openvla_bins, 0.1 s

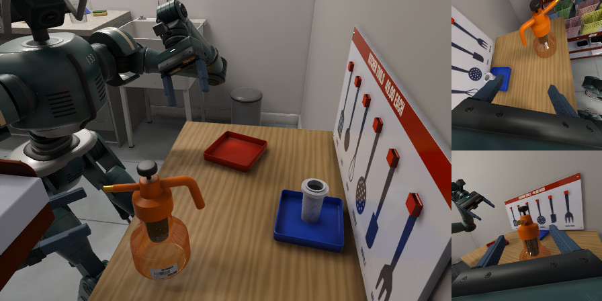R -255 107 576, 90 -35 24, 40 51 -77, 90. L -91 -134 786, 21 97 -15, -82 26 52, 92. Base. Camera 604, -1 -84 -55

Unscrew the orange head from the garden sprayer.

131 137 135 130 130 124 205 123 128 120 137 139 125 213 128 128 128
